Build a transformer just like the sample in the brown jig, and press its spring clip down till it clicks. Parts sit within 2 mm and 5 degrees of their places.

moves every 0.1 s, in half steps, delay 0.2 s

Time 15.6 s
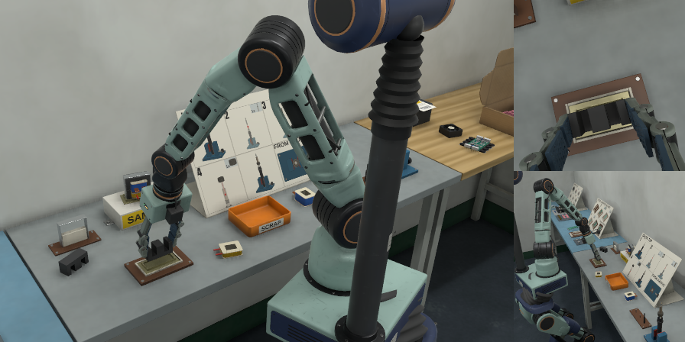C529 R446708530481595526580500559064e505575478

hold
R500500500
hold
hold
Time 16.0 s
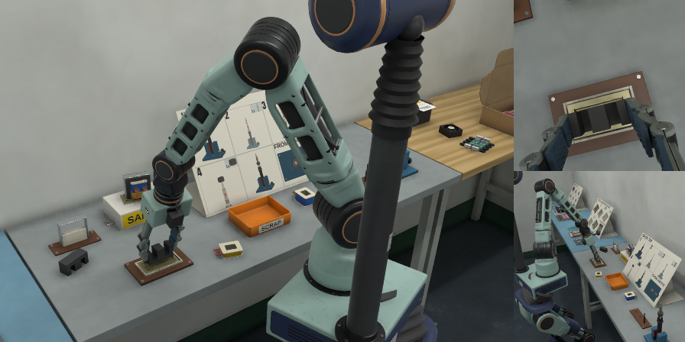C529 R446710530481595526580500560064e504575478

R500502500500502500500
R500506500501502501500
R500508500
R500508500
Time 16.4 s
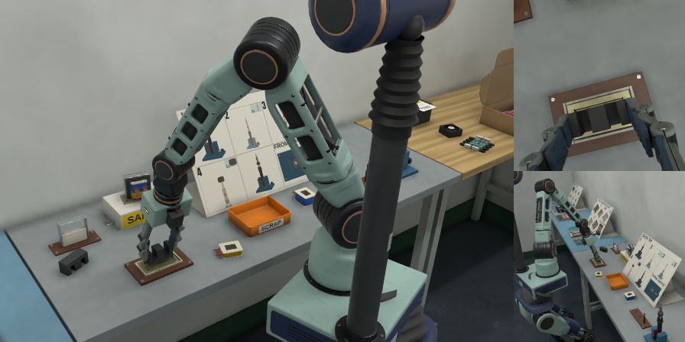C529 R446710530481595526581500559064e503576478

R500510503
R500510500
R501506499
hold
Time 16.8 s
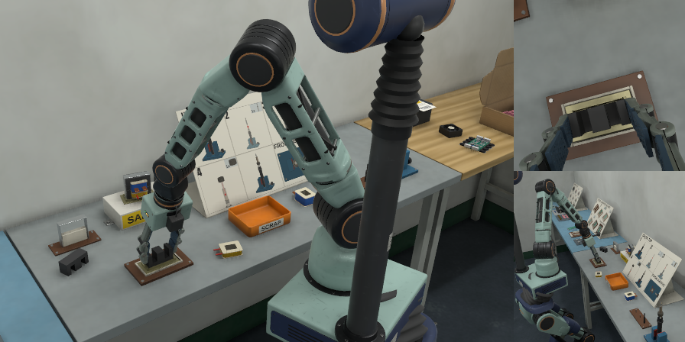C529 R446712530480594526581500559064e502577478

R500500500
hold
R500502500500500500515
hold
hold
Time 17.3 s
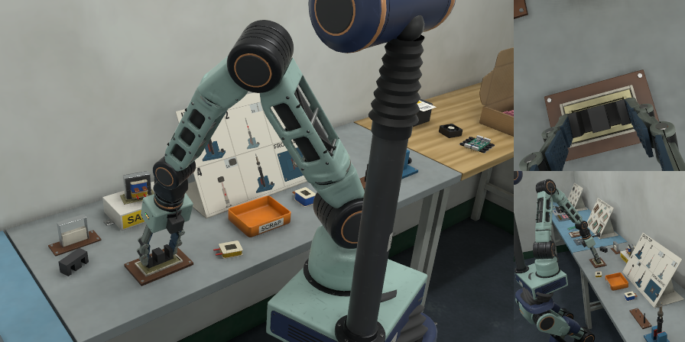C529 R446713530480594526581500559064e501577478

hold
hold
hold
R500480500
R503462503500502500500
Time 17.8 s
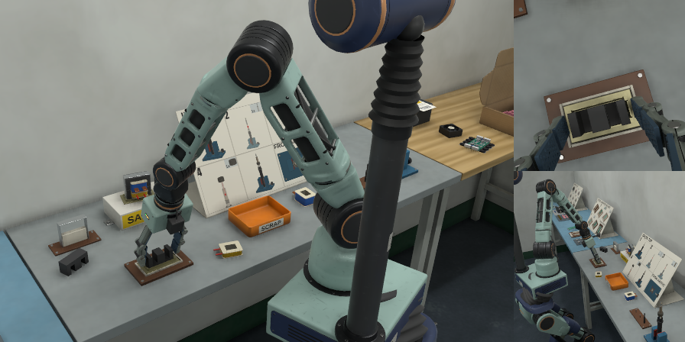C529 R446713530480594526581500559079e501577479

R520454508497504497500
R542458517493508493500
R568472527487514491500
R584488533483518489495
